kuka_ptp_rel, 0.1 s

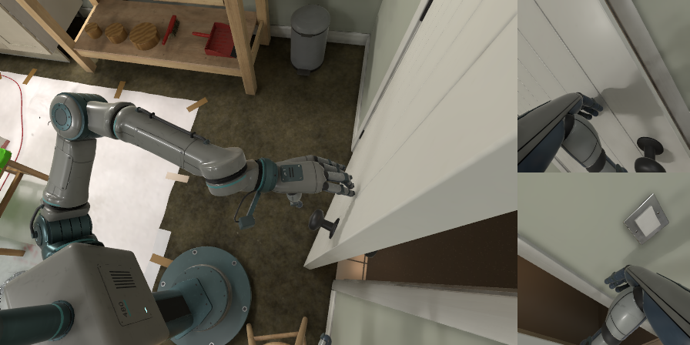R joints 144 97 84 134 40 90 -68, 474 -324 1237, 87 47 -18, 43 -87 -23, 93, tips 15 -10 122, 21 103 119, 4 105 123, -13 105 119, -28 101 98. L joints 130 26 71 94 70 43 -132, 610 -87 1127, 33 -32 -89, -81 39 -44, 93, tips 15 10 122, 22 -104 119, 4 -105 123, -13 -106 119, -28 -102 98. Torso joints 720. Camera 460 -174 1701, 11 34 -93, 83 -54 -10

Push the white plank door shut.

R: PTP_REL {A1 -0.01, A2 -0.06, A3 -0.01, A4 0.01, A5 -0.03, A6 0.02, A7 0.04}
L: PTP_REL {A1 -1.22, A2 -2.83, A3 0.12, A4 -3.27, A5 -0.60, A6 -1.06, A7 0.57}
